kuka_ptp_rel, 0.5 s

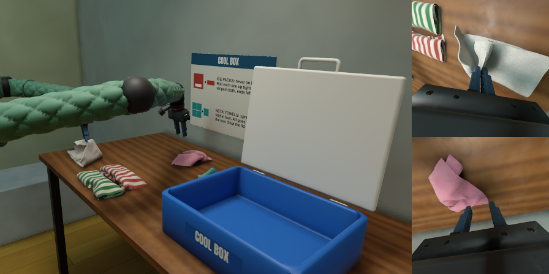R joints 107 39 -110 78 -83 73 -137, 979 -295 132, 21 0 -98, 10 99 2, 39. L joints 94 41 -93 117 103 -68 63, 651 14 99, -8 -38 -92, 18 90 -39, 4. Torso joints 530. Camera -76 -1317 525, 74 61 -27, 64 -77 3

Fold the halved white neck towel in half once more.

R: PTP_REL {A1 -0.06, A2 -0.02, A3 -0.01, A4 -0.05, A5 -0.01, A6 -0.05, A7 -0.02}
L: PTP_REL {A1 -5.22, A2 6.59, A3 2.81, A4 -0.25, A5 3.73, A6 4.26, A7 -8.95}
L: GRIP(6.7)
